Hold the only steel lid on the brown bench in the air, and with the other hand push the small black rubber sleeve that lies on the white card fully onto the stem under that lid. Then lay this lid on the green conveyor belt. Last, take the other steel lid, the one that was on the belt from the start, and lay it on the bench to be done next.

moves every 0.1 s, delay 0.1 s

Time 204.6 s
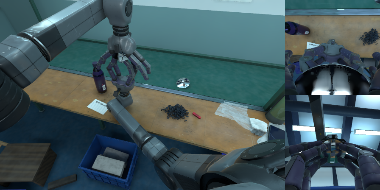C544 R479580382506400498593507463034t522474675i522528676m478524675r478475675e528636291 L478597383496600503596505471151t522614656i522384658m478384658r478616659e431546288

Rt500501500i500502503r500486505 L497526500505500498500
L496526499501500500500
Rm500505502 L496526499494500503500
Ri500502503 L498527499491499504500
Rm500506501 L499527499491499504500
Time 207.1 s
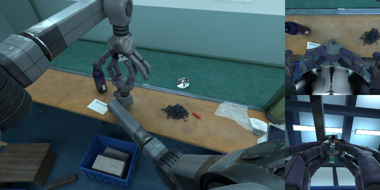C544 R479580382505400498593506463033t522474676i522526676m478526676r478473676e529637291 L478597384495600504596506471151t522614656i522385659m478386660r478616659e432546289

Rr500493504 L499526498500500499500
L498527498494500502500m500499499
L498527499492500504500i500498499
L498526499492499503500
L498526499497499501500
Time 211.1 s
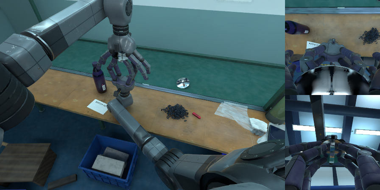C544 R479580383506400498593506463032t522475676i522526677m478525676r478473676e529637291 L478597383496600502596505471151t522614656i522386659m478386659r478616659e434546289

Ri500497501 L498526499504500499500i500498498
Ri500498501m500501500 L498527498497500501500i500499499m500497498
Rm500499499 L498527498492500503500m500499499
Rr500499502 L498527499490499504500
Rm500499500
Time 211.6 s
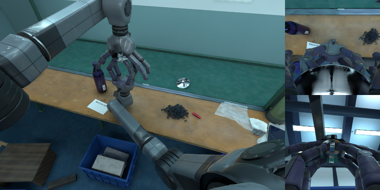C544 R479580383505400498593506463032t522475676i522526676m478526675r478473676e529637291 L478597383495600499596505471151t522614656i522384659m478385659r478616659e435546289

L498526499501500500500
Rr500500503 L496525500505501499500
L496525499507501498500
Lm500498499
Rr500501503 L499527498497500501500
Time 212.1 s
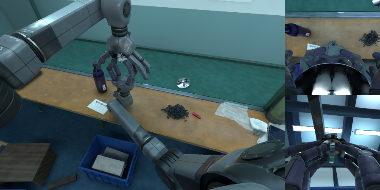C544 R479580382505400497593506463032t522475676i522526676m478526676r478473676e529637291 L478597384497600508596505471151t522614656i522384659m478385659r478616659e428546288

L499527499492499503500i500498498
Rm500499500 L498526499490499504500
Rr500501503 L497526499i500497498
Rr500502503 L497526499500500501500m500501500
L496525499505500499500
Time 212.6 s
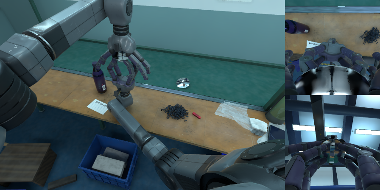C544 R479580383506400499593506463032t522475676i522526676m478526676r478473676e528637291 L478597383495600500596505471151t522614656i522384658m478383658r478616659e435545289

Rm500498500 L497525500506500498500m500501500
L498526499503500499500
L498527499497500501500m500498499
Rm500500501 L498527499492500503500
Ri500496502m500501500 L497526498490500504500i500500499m500497499
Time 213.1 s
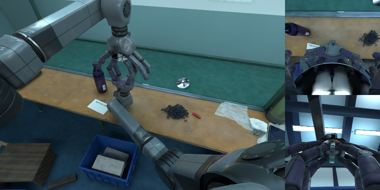C544 R479580382506400498593506463033t522475676i522527676m478525676r478474676e529637291 L478597383497600505596504471151t522614656i522383658m478385659r478616659e428546288

Rr500502503 L497526499493500503500t500501500m500499500
L497526500500500501500i500499499m500501500
L497526500505500499500
L496525499506500498500m500501500
Ri500495501 L497526499503500499500t500499500
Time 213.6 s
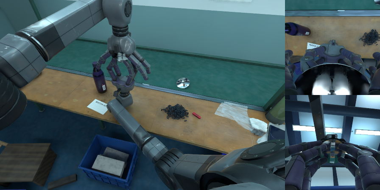C544 R479580382506400498593506463033t522475676i522527676m478526676r478474676e529637291 L478597384496600506596505471151t522615656i522384659m478385659r478616659e430545288

L498527499496500501500
Ri500495501 L498527499491500503500
Rr500502502 L498527499490499504500
L497526499
L497525499500500500500i500498498m500498499
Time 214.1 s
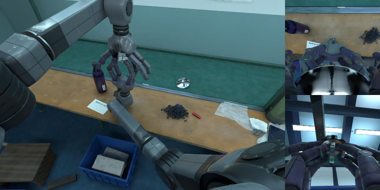C544 R479581383506400498593506463033t522475676i522527676m478526676r478474676e528636291 L478597383495600499596505471151t522614656i522384659m478385659r478616659e434545289

Ri500494500 L496525499503501499500
Rm500499501 L496526499
Li500497498
Rr500502502
Li500497498
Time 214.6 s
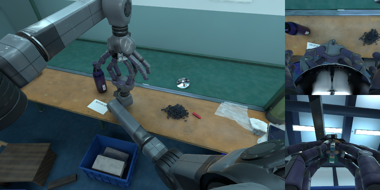C544 R479580383506400498593506463032t522475676i522526676m478525676r478474676e529637291 L478597383496600504595505471151t522614656i522384659m478383658r478616659e430546288

Ri500494501 Lm500501501
Lt500501500
hold
hold
Ri500493501 L497526500501500500500
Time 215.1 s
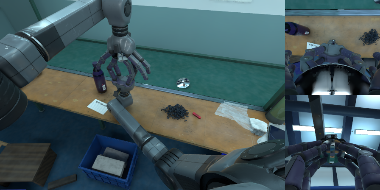C544 R479580383506400498593506463032t522475676i522526676m478525676r478474676e529637291 L478597383496600504595505471151t522615656i522383658m478384659r478616659e430546288

Rr500503502 L497526500504500500500
Rt500499501 L497526499500499501500
L497526499493499502500t499499500i500500499
L499527499490500504500i500500499m500501500
Ri500493500m500501500 L498527499491500504500i500499500
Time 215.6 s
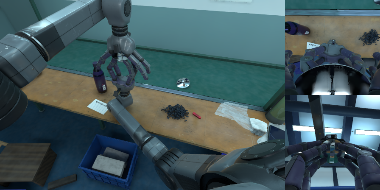C544 R479580383506400498593506463032t522474676i522526676m478525676r478473676e529636291 L478597383495600501596505471151t522614656i522385659m478384659r478616659e434545289

L497526499496500502500i500497498m500500499
L497525499502500500500
Rr500504502 L497525500506500499500t501500500
L498525500506500498500
Rt500501500 L498526499500500500500m500497498
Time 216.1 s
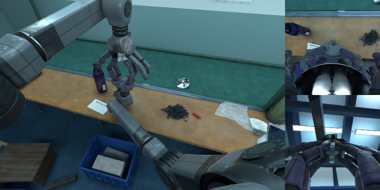C544 R479580382506400498593506463033t522474676i522526676m478525676r478474676e529637291 L478597384497600508596505471151t522614656i522384658m478386660r478616659e428546288

Rt500501499 L498527499493500503500
L498527499490500504500m500496498
L498526499490499503500i500500499m500497498
L497525499496499502500
Rm500501501r500505502 L497525499503500500500i500499499
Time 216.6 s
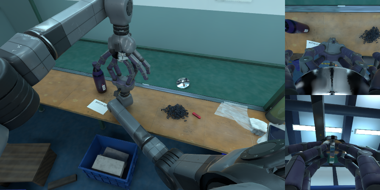C544 R479580383506400499593506463032t522475675i522526676m478526675r478474676e528636291 L478597383495600498596505471151t522614656i522386659m478383658r478616659e436545289

Rt500499500 L496525499506501498500i500497498
L497525500506501498500i500496498
Ri500492500 L498526500500500500500i500497498m500500499
Ri500492500 L499527499493499503500
Rr500505501 L499527499490499504500m500499499
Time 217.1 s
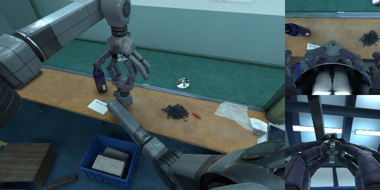C544 R479580383506400498593506463032t522474675i522526676m478526676r478473676e529636291 L478597384496600504596505471151t522614656i522383658m478386660r478616659e431545288

L498526498490500504500
L497525499496500502500t500501500
Rr500506502 L497525500503500500500
Rm500499501 L496525500506500499500m500498498
L497525499505500498500m500497498
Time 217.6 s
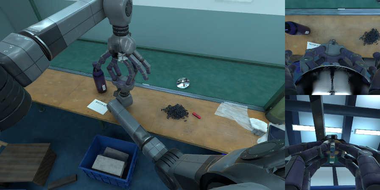C544 R479580383506400498593506463033t522474675i522526676m478527676r478474675e529637291 L478597384496600504596505471151t522615656i522383658m478385659r478616659e433545289

L498526499500500500500t499499500
Ri500492500m500499500 L498527499493500503500
Rt500501501 L498527499490500504500m500499500
L498526499491500504500m500501500
Ri500492500 L497525499496500502500
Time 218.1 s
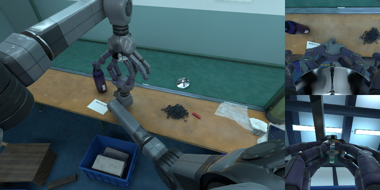C544 R479580383506400498593506463032t522474676i522526676m478526676r478473676e528636291 L478597383495600500596505471151t521614656i522383658m478382658r478616659e434545289

Rm500499500 L497525499502500500500t501500500i500499500m500501501
Rr500506501 L497525499502500499500i500500499
Li500501500
Rt500500499 L499526499
Rm500498500r500507501 Lm500501500
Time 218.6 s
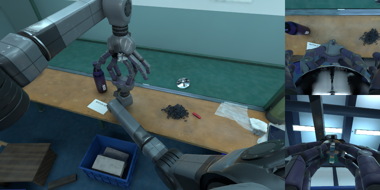C544 R479580383505400498593506463032t522475676i522526676m478526676r478474676e529637291 L478597384496600503595505471151t522614656i522386659m478383659r478616659e432545288

hold
Li500497499
Li500497498
hold
L498526499500500501500m500499499
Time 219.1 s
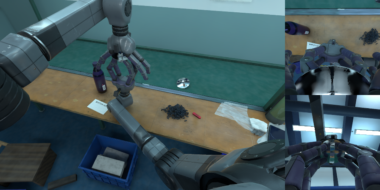C544 R479580383506400498593506463032t522475675i522526676m478526676r478474676e529637291 L478597383496600503595505471151t522614656i522383658m478385659r478616659e432545288

L498526500503500500500
Ri500491500 L497525500504500499500
L497526498498499501500t499501500m500498499
Rr500507500 L497527498492499503500
L498527499491500504500m500498499
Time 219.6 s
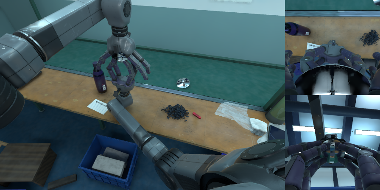C544 R479580382505400497593506463032t522475675i522526676m478525676r478474676e529637292 L478597383496600504596505471151t522615656i522384658m478384659r478616659e430545288

L498526499493500503500m500499499
L497525499498500501500t500499500
Rm500500501r500508501 L496525500504500499500
L496525500507500498500t501499500m500500499
Rt500500501r500508502 L498525499505500499500i500499500
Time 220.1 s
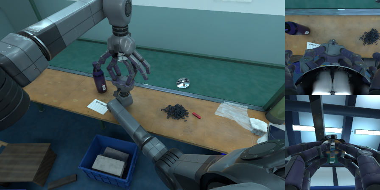C544 R479580382506400498593506463032t522475675i522526676m478525676r478474675e529637291 L478597384496600505596505471151t521615656i522384658m478384659r478616659e432545289

L498526499498500501500i500501500
L498527499492500503500i500501501m500497498
Rm500501500 L498527499490499504500m500496497
L497526499492499503500m500496497
Rt500499500r500507501 L496525499499500501500m500496497
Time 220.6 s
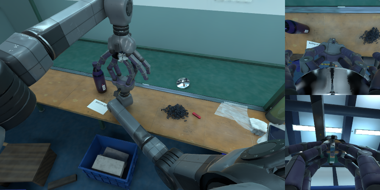C544 R479581383506400498593506463032t522475676i522526676m478526676r478475676e528636291 L478598383494600498596505471151t522614656i522384659m478386659r478616659e436545289

L496525500504501499500
L496525500506501498500m500496497
L498526500505500499500t500501500
L498526499498499501500i500501500
Rt500501500i500491500 L498526498492499502500m500497498
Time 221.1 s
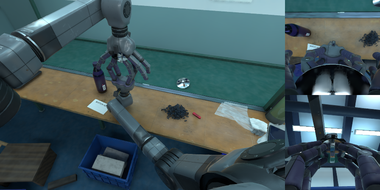C544 R479580382506400497593506463031t522474676i522524675m478526676r478475676e529636292 L478597384497600506596505471151t522615656i522384659m478384659r478616659e429545288

Rr500506501 L498526499490500503500
L497526499492500503500
Ri500493501r500505501 L497526499499500501500i500499499
Ri500494500 L496525500505500499500t499499500
L496525500506500498500i500498499
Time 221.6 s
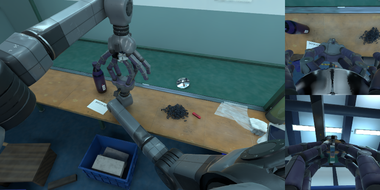C544 R479580383506400498593506463030t522475676i522524675m478526676r478476676e528636291 L478597383495600501596505471151t522615656i522386659m478382657r478616659e435545289

Rm500499501 L497525499505500499500i500498498m500500499
Rr500504501 L498526499499500501500i500498498m500501500
Ri500495501 L498526499493500502500t501500500
Rr500503501 L498526499491499503500i500497498
L497526499492499503500i500496497
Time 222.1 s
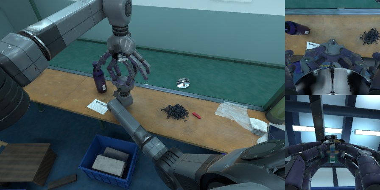C544 R479580383506400498593506463030t522475676i522524675m478526676r478475676e529636291 L478597383495600500596505471151t522614656i522386659m478385659r478616659e435545289

Ri500496502 L497526499499500501500
L497525500505500499500m500497498
Ri500497502 L496525500507500498500i500497498
Rr500502502 L497525500505501499500t500501500i500496497
Ri500498501 L498526499499500501500i500499499
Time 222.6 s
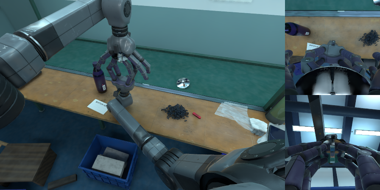C544 R479580382506400497593506463030t522475676i522524676m478526676r478475675e529636292 L478597384497600507596505471151t522614656i522384658m478383658r478616659e430545288

L498527499493500503500
L498527499491500504500t500499500
Ri500499502r500501502 L497526499493499503500i500499500
L496525499500500501500
L496525500505500499500m500499499
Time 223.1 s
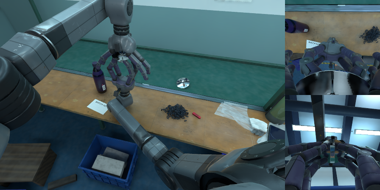C544 R479580383506400498593506463030t522475676i522524676m478526676r478476675e528636291 L478597383495600500596505471151t522614656i522383658m478383658r478616659e435545289

Ri500500501 L496525500507500498500
Ri500500502 L498526500505500499500t499500500
Rt500499500m500499500r500500502 L498526499499500501500
Ri500501502 L498527498493500502500i500501500
Rr500499502 L497526499491500503500m500499500
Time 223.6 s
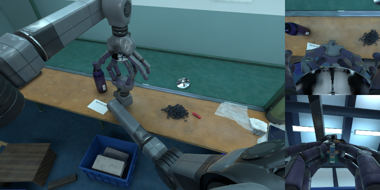C544 R479580382506400497593506463030t522474676i522524675m478526676r478475676e529636292 L478597383496600504596505471151t522614656i522383659m478384658r478616659e430545288

L497526499493500503500t501500500
Ri500502503r500499503 L497525499500500501500i500500499
L497525500505500499500t501501500m500501500
Rm500498501 L496525500507500499500m500502500
Ri500503503r500498503 L497526500505500499500i500497498
